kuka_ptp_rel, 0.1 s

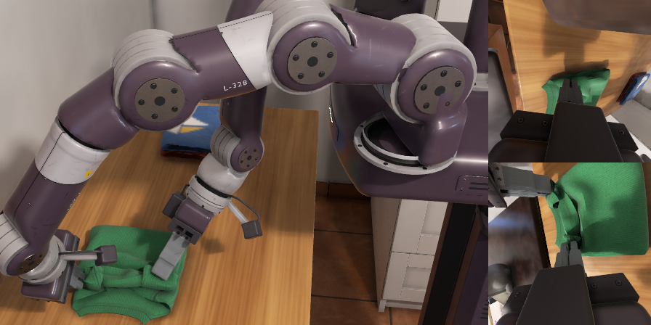R joints -52 56 28 87 15 -30 45, 394 196 840, 47 41 -78, -2 -88 -47, 6. L joints 19 71 17 56 38 54 -49, 529 233 836, -1 -54 -84, -4 -84 54, 3. Torso joints 782. Base. Camera 196 883 1555, 9 -80 -59, -99 -11 0

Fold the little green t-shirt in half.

R: PTP_REL {A1 -0.03, A2 0.05, A3 0.01, A4 -0.03, A5 0.02, A6 -0.03, A7 0.00}
R: GRIP(6.3)
L: PTP_REL {A1 0.03, A2 0.03, A3 -0.02, A4 -0.05, A5 -0.03, A6 0.04, A7 0.01}
L: GRIP(0.5)
